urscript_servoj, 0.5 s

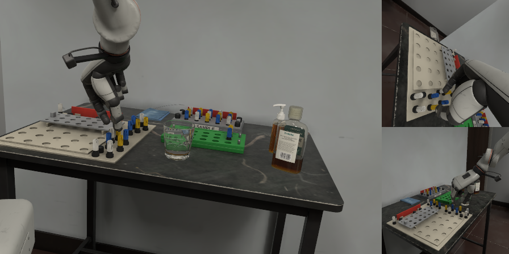R joints 31 13 122 62 27 -130, 581 -216 836, 15 -28 -95, 90 45 1, 21, tips 21 37 177, 22 96 178, 9 61 105, -14 57 94, -30 55 84. Torso joints 428. Base. Camera -288 -203 1078, 93 -24 -27, -22 -97 9
servoj([0.5378, 0.2254, 2.1370, 1.0830, 0.4787, -2.2771])
rq_move(216)
set_thumb([0.021, 0.037, 0.177])
set_index([0.022, 0.096, 0.178])
set_middle([0.009, 0.061, 0.105])
set_ring([-0.014, 0.057, 0.094])
set_little([-0.030, 0.055, 0.084])
set_torso([0.428])
set_base([0.000, 0.000, 0.0000])

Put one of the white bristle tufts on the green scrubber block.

servoj([0.5093, 0.1390, 2.2964, 1.2402, 0.4461, -2.4109])
set_index([0.021, 0.096, 0.178])
set_middle([0.009, 0.062, 0.105])
set_ring([-0.014, 0.058, 0.093])
set_base([0.000, 0.000, -0.0001])
